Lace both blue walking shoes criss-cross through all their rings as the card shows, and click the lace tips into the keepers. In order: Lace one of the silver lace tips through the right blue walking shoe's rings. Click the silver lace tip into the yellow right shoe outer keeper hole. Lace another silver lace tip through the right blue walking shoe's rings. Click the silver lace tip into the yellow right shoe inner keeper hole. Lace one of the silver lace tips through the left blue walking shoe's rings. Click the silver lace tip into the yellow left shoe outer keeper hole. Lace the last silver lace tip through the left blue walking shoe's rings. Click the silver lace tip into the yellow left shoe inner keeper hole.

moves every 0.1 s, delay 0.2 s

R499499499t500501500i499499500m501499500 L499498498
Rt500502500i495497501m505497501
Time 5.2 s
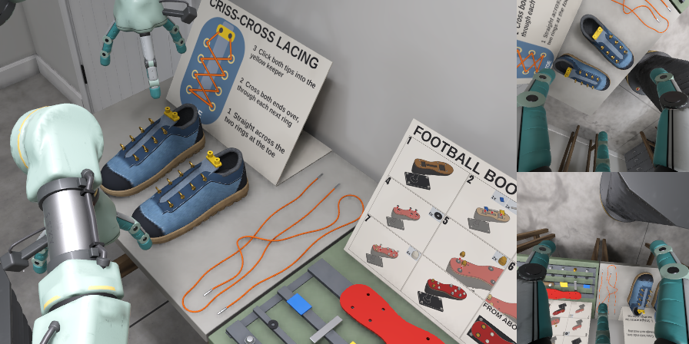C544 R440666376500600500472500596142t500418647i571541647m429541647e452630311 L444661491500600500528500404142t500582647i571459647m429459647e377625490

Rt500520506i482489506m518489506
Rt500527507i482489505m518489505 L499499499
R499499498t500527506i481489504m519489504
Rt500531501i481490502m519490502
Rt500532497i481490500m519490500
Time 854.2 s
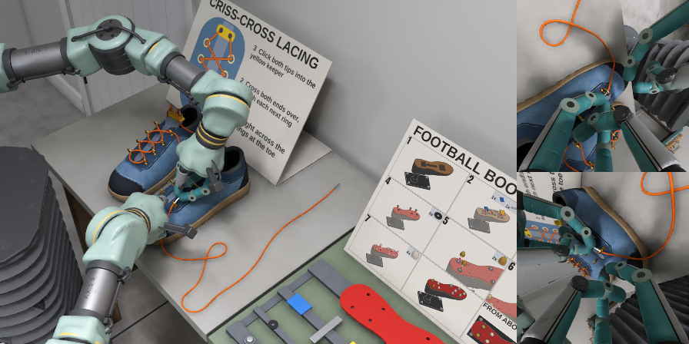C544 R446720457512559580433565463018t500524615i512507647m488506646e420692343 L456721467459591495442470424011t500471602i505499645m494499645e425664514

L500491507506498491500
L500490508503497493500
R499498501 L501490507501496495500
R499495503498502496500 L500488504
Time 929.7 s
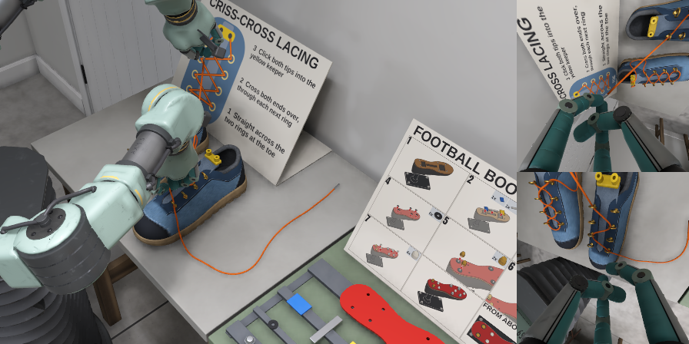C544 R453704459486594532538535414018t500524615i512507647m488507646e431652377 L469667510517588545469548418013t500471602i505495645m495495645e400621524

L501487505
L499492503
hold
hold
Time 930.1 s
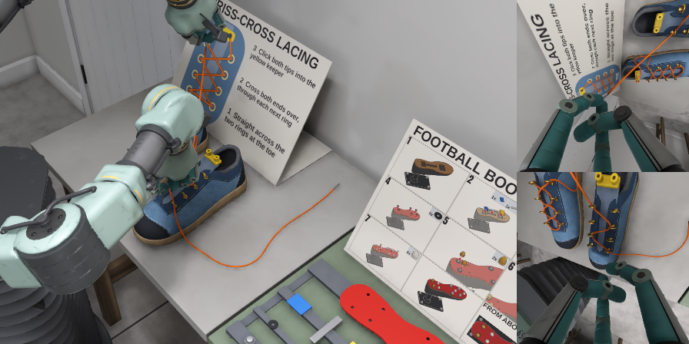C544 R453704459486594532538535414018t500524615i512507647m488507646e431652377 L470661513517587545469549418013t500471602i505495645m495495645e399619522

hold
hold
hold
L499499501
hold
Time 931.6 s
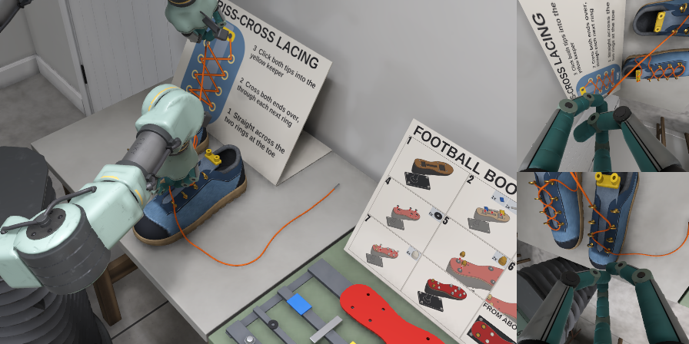C544 R453704459486594532538535414003t500501639i512507647m488507647e431652377 L470661513517587546469549418013t500471602i505495645m495495645e399619522

Rt500499498
Rt500495503
Rt500494505
hold
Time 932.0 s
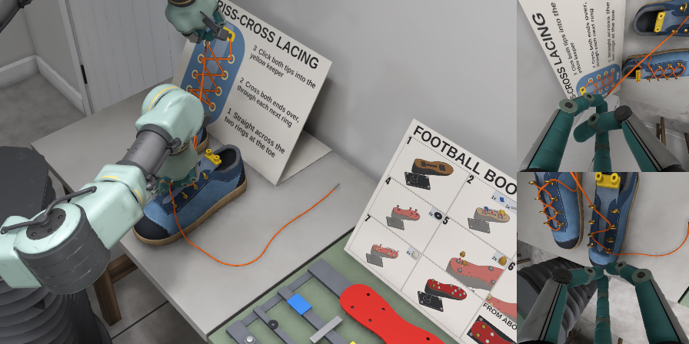C544 R453704459486594532538535414008t500493642i512507647m488507647e431652377 L470661513517587546469549418013t500471602i505495645m495495645e399619522

hold
hold
L496503502498500500500
L492509504494500500500
L487518507487500501500
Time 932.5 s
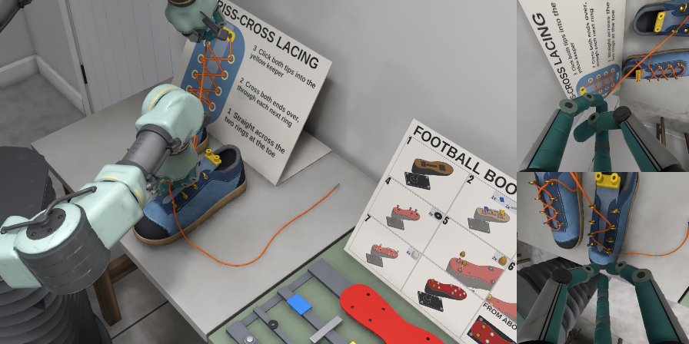C544 R453704459486594532538535414012t500486646i512507647m488507647e431652377 L470661513517587545469549418013t500471602i505495645m495495645e399619522

R499498502501502499500 L484525509481500501500
R499495504505506499500 L483529508474500502500
R500491507510510499500 L483532506470500502500
R501488510516515499500 L484532502467500503500
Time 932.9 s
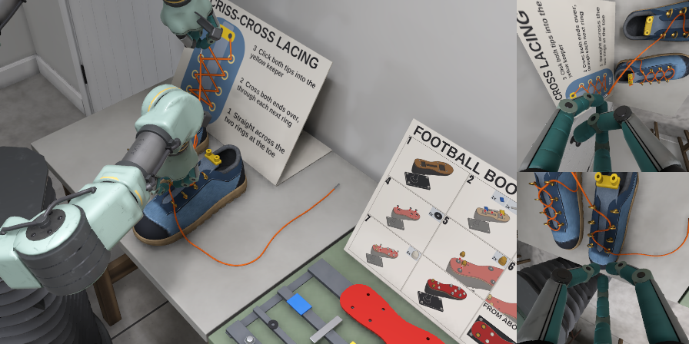C544 R453704459487594533537535414012t500486646i512507647m488507647e431652377 L466667515516593532468536412013t500471602i505495645m495495645e398620532

R502486513521519499500 L485532499467500503500
R502484516524521500500 L488531495466500504500
R502482517525521500500 L490531492467499504500
R502482518526520501500 L492530490467499505500
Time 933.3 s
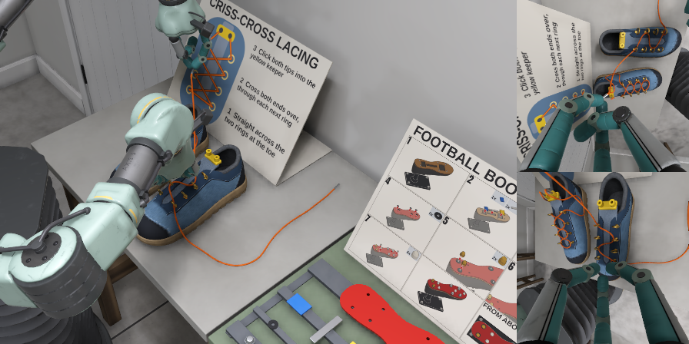C544 R454701464495586550523550417012t500486646i512507647m488507647e430655370 L461678514513599496468501405012t500471602i505495645m495495645e396632553

R502483519527520502500 L495529488467500505500
R502485519528519504500 L498527486466500505500
R502488519528517504500 L500525483467500506500
R502492519525514504500 L503522482469500506500
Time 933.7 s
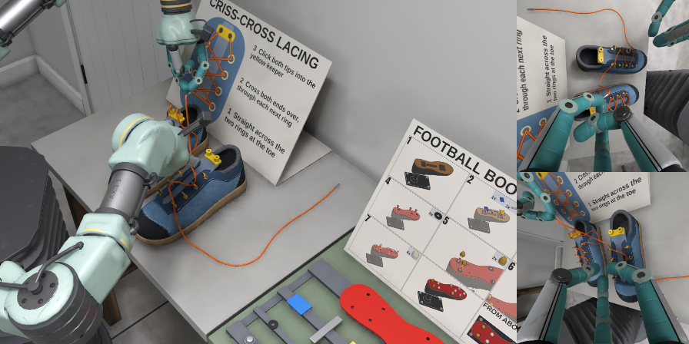C544 R456695471509568573504573432012t500487646i512507647m488507647e429663362 L459688510507591460469464412013t500471602i505495645m495495645e396649567

R502496519521511504500 L505519482472500505500
R502501519514507503500e506518508 L507514482478500504500
R502505520508504502500e507510512 L506510484485500502500
R502507520e508506516 L504505487
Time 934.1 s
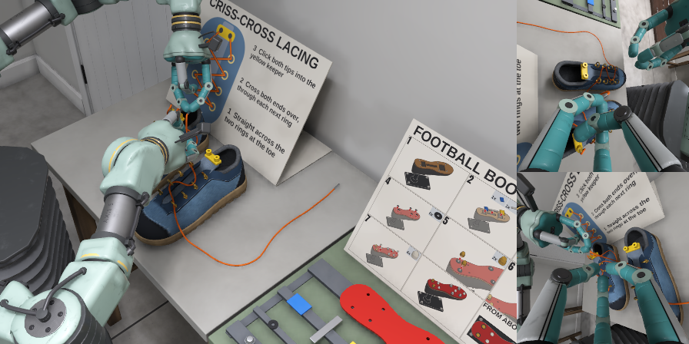C544 R457692477519549585493587452012t500487646i512507647m488507647e429672359 L460695504502575434472437427013t500471602i505495645m495495645e397666573

R502507518e508507516 L502502491
R502506514 L501500495499500500500
R501503509
R500502505
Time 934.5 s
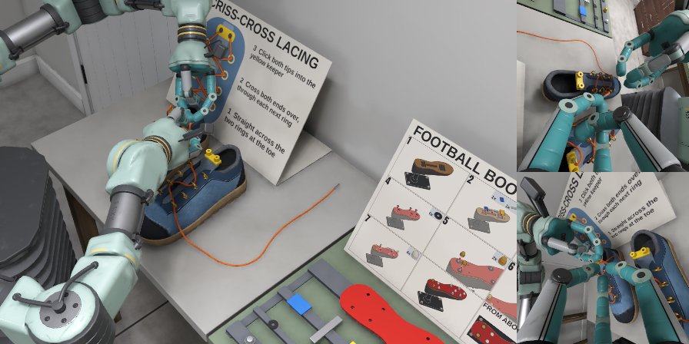C544 R459694484521543588490590458012t500487646i512507647m488507647e432675363 L462698499501566425474427436013t500471602i505495645m495495645e398672573

hold
hold
hold
hold
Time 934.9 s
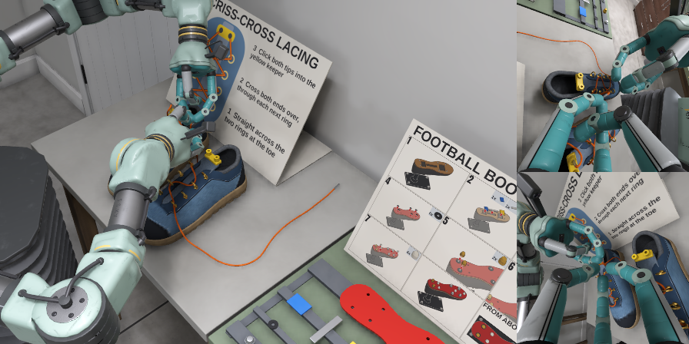C544 R459695486521543588490590458012t500487646i512507647m488507647e433676366 L462698499501566424474427437013t500471602i505495645m495495645e399672573

hold
hold
L499498498
hold
hold
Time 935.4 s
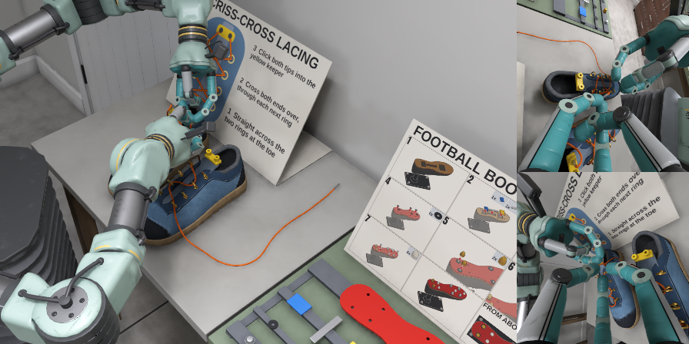C544 R459695486521543588490590458012t500487646i512507647m488507647e433676366 L462698499500566424474427437012t500471602i505495645m495495645e399672573

hold
R499500502500501498500
R500502506501501497500
R500504511501502496500
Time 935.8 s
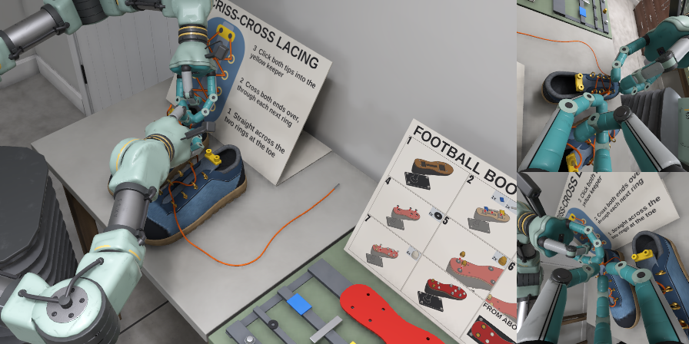C544 R459695486521543588490590458012t500487646i512507647m488507647e433676366 L462698499501566425474427437013t500471602i505495645m495495645e399672573

R500505513501502496500
R500505513
R501504510500501498500
R501503508
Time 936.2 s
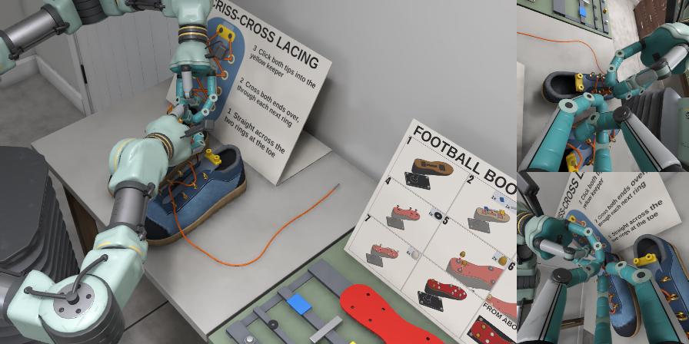C544 R460697490525541588493591459012t500487646i512507647m488507647e434678368 L462698499501566425474427437012t500471602i505495645m495495645e399672573

R501502507
R500502505
R500501503
hold
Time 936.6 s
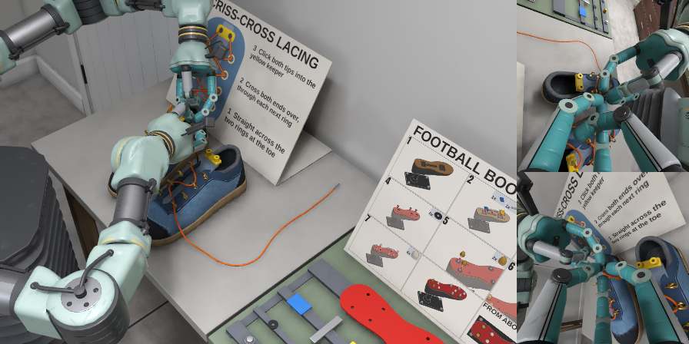C544 R461698493526541588494591459012t500487646i512507647m488507647e435679372 L462698499500566425474427437013t500471602i505495645m495495645e399672573

hold
R499499500
hold
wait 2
Rt500509498i492495497m508495497
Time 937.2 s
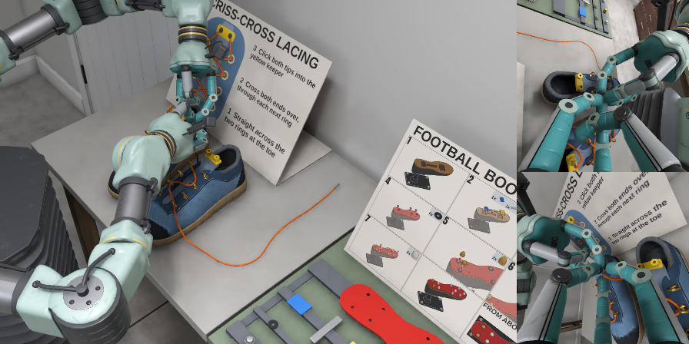C544 R461699494526541587493591459012t500487646i512507647m488507647e436680373 L462698499501566425474427437012t500471602i505495645m495495645e399672573

hold
hold
Rt500506498i493497497m505497498 Lt500501499i497505497m504505497
Rt500509497i490495496m509495497 Li494508495m507508495
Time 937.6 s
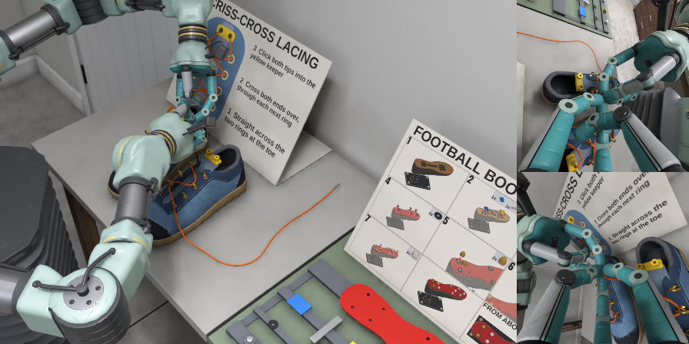C544 R461699494526541587494591459002t500492646i508504646m493504645e436680373 L462698499500566425474427437013t500471602i505495645m495495645e399672573

Rt500512494i487494494m511493495 Li492510493m509510493
Rt500515493i486493493m512493495 Lt500500501i490511491m512511491
Rt500516491i484492490m514492492 L498497498i487510489m513510489
R499501501500500500500t500517490m516491490 Li485508489m515508489
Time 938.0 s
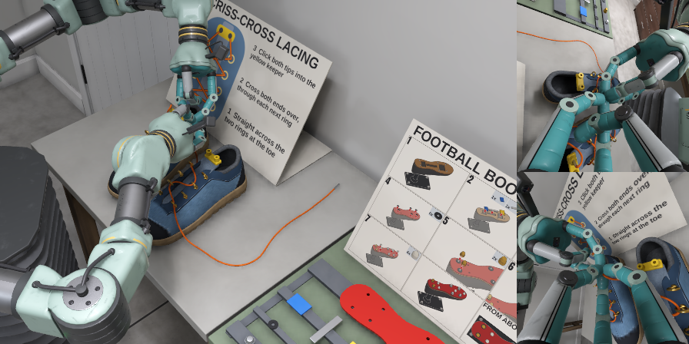C544 R461698493526541588494591459000t500493647i508504647m493504646e436680372 L462698499501566425474427436010t500472601i505499644m495499644e399672573

hold
hold
hold
hold
Lt500500499i510494503m491495503
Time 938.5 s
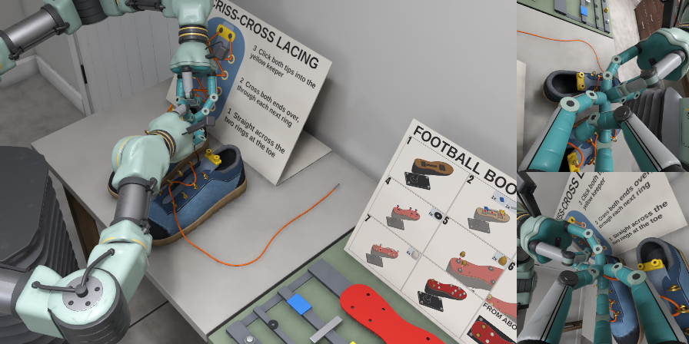C544 R461698493526540588494591460000t500494646i508504647m493504646e436680372 L462698499501566425474428436010t500472602i506501644m495501643e399672573

Li511494503m489494503
hold
Rt500502498i495497497m504497497 Lt500500501i506496502m491497503
Rt500503496i492496494m505496495 Li499498501m496499502
Rt500505494i491495493m506495494 Li497498500m501499501
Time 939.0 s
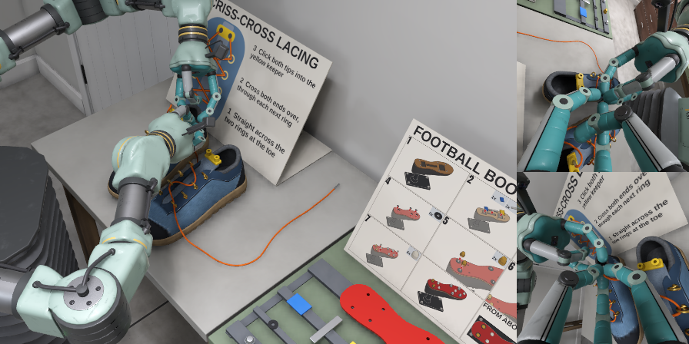C544 R461699494526541588494591459000t500494646i508504647m493504647e436680373 L462697499501566425474427437022t500472601i516496646m489495645e399672573

Rt500508493i488494492m508494493 Lt500500498i496499500
Rt500511493i485492490m512493492 Lm502500500
Rt500514493m514493491
hold
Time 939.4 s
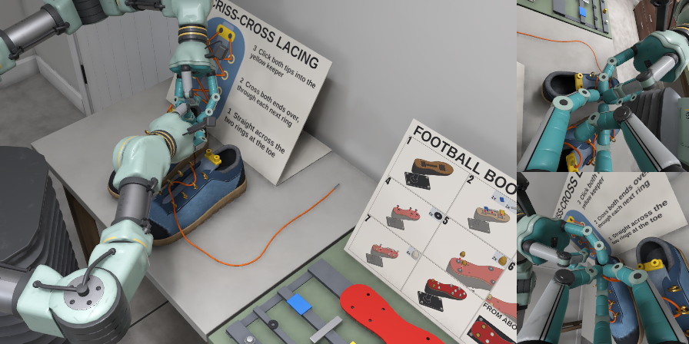C544 R461699494526541588494591459000t500492644i507504645m493503645e436680373 L462698499500566424474427437022t500472601i513493647m487494647e399672573

hold
Lt500500501
hold
Lt500500502
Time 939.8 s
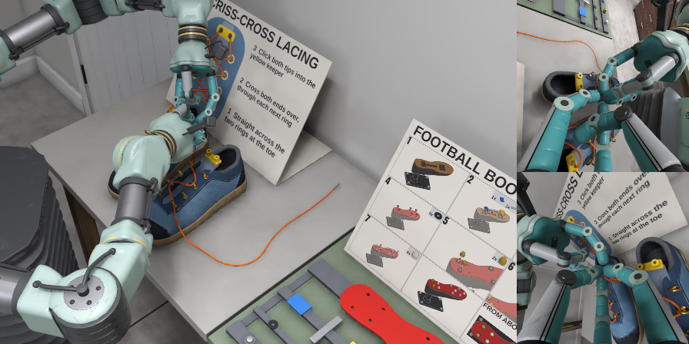C544 R461699494526541588494591459000t500494645i507505645m493503645e436680373 L462698499500566424474427437021t500472600i512493647m488494647e399672573

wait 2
L499499501
L500499504t500500498
L500499510
L501498516500501499500
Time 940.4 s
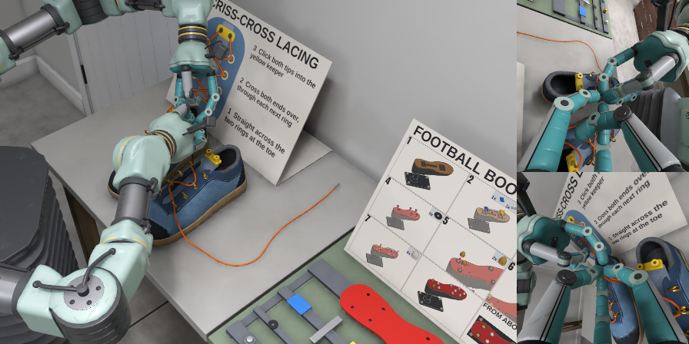C544 R461699494526541588494591459000t500494645i507505645m493503645e436680373 L462698499501566424474427437021t500472603i512493647m488494647e399672573

R499498499500500501500 L498497517502502496500
R499497499499501503500 L495495514503503492500
R500496499496503507500 L490494508505504487500t500500501
R501495499494505511500 L486494503506506484500t500500502
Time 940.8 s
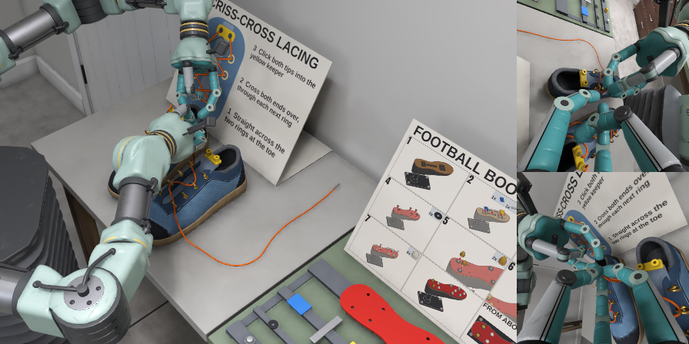C544 R461699494526541588493591459000t500494645i507505645m493503645e436680373 L463698504501566425472428437021t500472601i512493647m488494647e398672574

R501494500492506514500e501474512 L483495500507507482500
R502495500490508516500e501473516 L481496499508508481500
R502496500489509517500e501473518 L480497499509508481500
R503497500489510517500 L479498498509508481500t500500498
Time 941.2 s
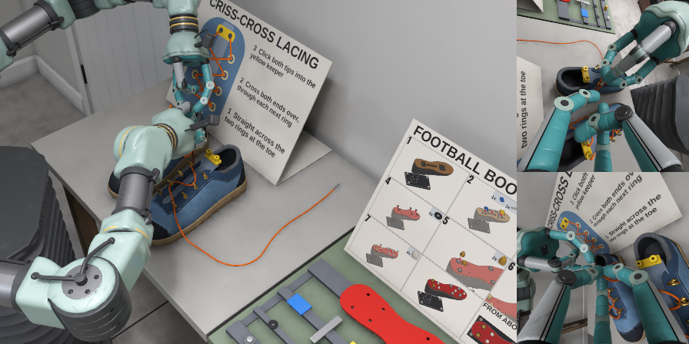C544 R462698493525548584482587455000t500494645i507505645m493503645e436675375 L459696506508570429457437435021t500472602i512493647m488494647e393671578

R503497500489510517500 L479500498510508481500
R503498500489510517500 L479503498510509481500
R503498500489511516500 L479505498511509482500
R503498499488512515500 L479506498511509482500
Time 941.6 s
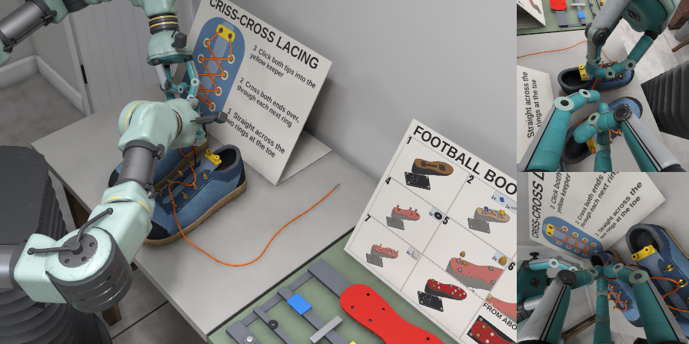C544 R463698494522563575461576448000t500494645i507505645m493503645e436666381 L453696506517574435439456434021t500472601i512493647m488494647e386670583

R503499499488512515500i494495498m507498499 L480508498511509483500t500500501
R503499499488513514500i492493497m510498498 L481511498512509483500t500500502
R503500500488513514500i490492496m511497497 L482514498512509485500
R503501500488514513500i488490493m513494494 L483517498511508486500
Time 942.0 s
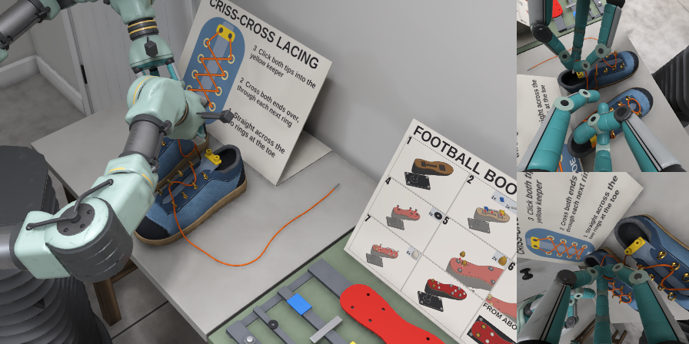C544 R464698493519574565443562446000t500494645i507505645m493503645e436659388 L447698506526576441427475436021t500472601i512493647m488494647e380670586

R503502500488514513500i486489489m516492490 L486517498509507489500
R504503500487515512500i485489490m515491490 L489516498506505492500t500500498
R504503500487515511500 L493510499
R503502499487515511500 L496505499
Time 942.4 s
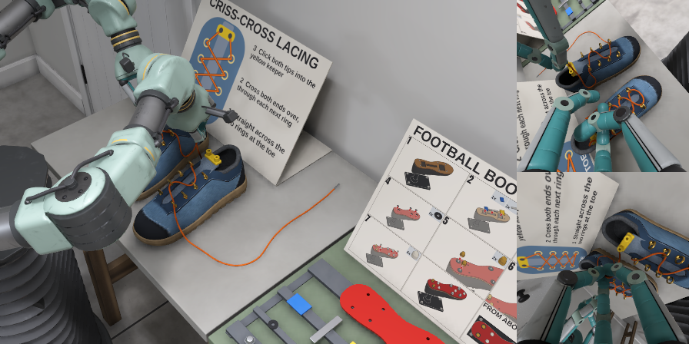C544 R465699493514585551426544448000t500496644i508504647m493505647e435654397 L442703506534578448419497442021t500472603i512493647m488494647e376671589

R503503499487515510500i496503498m499497498
R503503499487516509500 L499499498501500500500
R502503500489513507500m500495498 Lt500500501
Lt500500502
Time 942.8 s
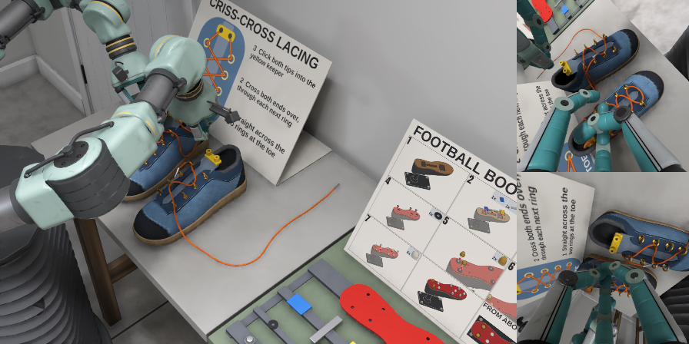C544 R467701493509594534412524458000t500498643i509500647m496507646e433650408 L440707506537578450417504445021t500472601i512493647m488494647e375673589

L499498499
hold
hold
Rt500505497i505506500m491500500 Lt500500498
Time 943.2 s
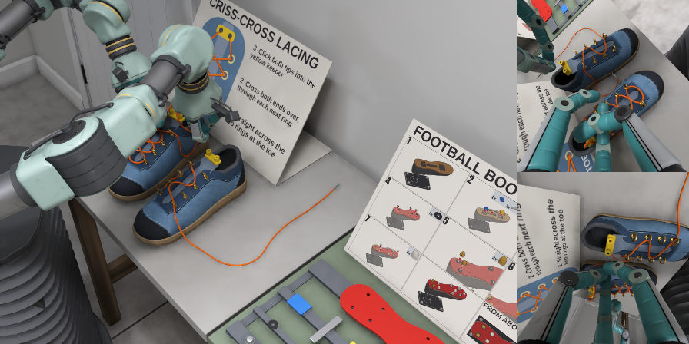C544 R468702493506597524407514467000t500500642i510503647m494509646e432648416 L440707506537579450417504445021t500472602i512493647m488494647e375672589

Rt500520482i506507500m490500500 L499499499
Rt500523477i507507500m490501500
Rt500517481i506504500m492502500
Rt500507490
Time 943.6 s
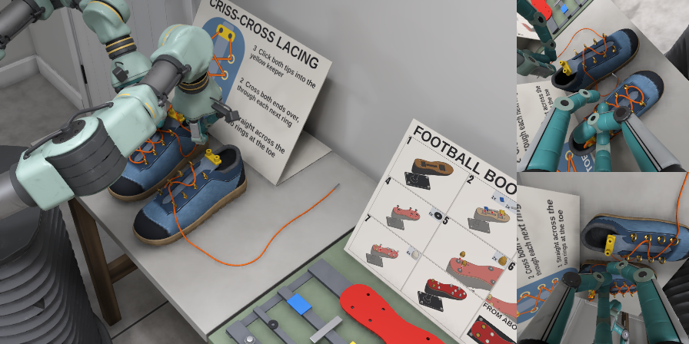C544 R468702493506597524407514467014t500513631i514508646m486509646e431648416 L440707506537579450417504445021t500472601i512493647m488494647e375672589

Rt500502494 Lt500500501
Rt500500496m499501500 Lt500500502
hold
Rt500499497
Rt500500496
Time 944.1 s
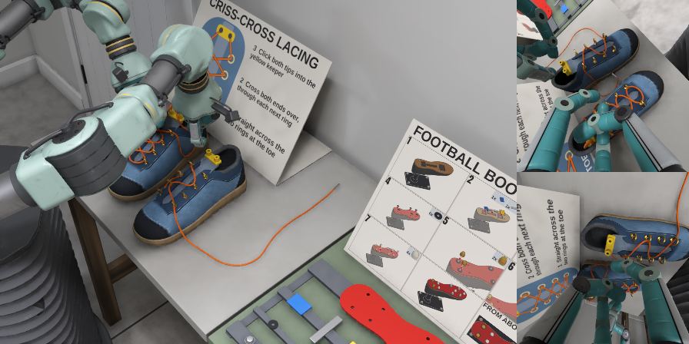C544 R468702493506597524407514467030t500524615i519511647m480511647e431648416 L440707506537579450417504445021t500472601i512493647m488494647e375672589

Lt500500498
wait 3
Rt500500501
Lt500500501
Rt500500501 Lt500500502
R499498498t500500502
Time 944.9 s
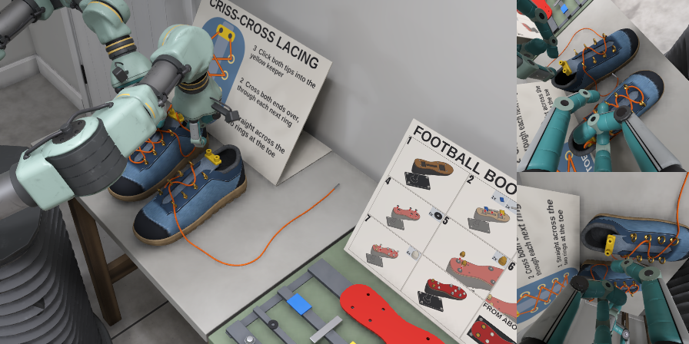C544 R468702493506597524407514467030t500524611i519511647m480511646e431648416 L440707506537579450417504445021t500472601i512493647m488494647e375672589

Rt500500502
Rt500500503
Lt500500498
Rt500500501
hold
R498499499500501501500 L500495501500500501500
R497499499500503501500 L502490504501501503500
R495499501499508503500 L507482510503501507500t500500501
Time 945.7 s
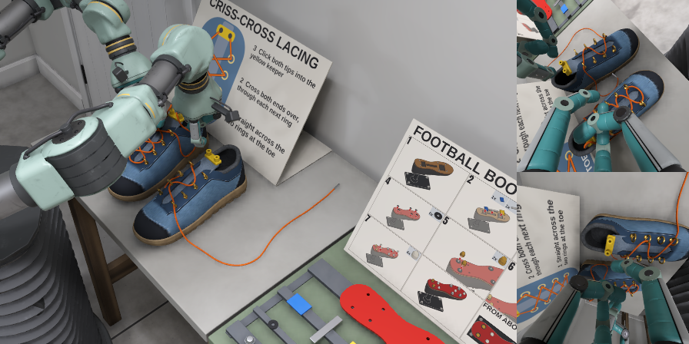C544 R468702493506597524407514467030t500524615i519511647m480511646e431648416 L440707506537579450417504445021t500472601i512493647m488494647e375672589

R493498502499513505500 L513474518504502512500t500500502
R491498504498517507500 L519469526506502517500
R490499504498520508500 L523467532507503520500
R488500505497521508500 L524469534507503522500
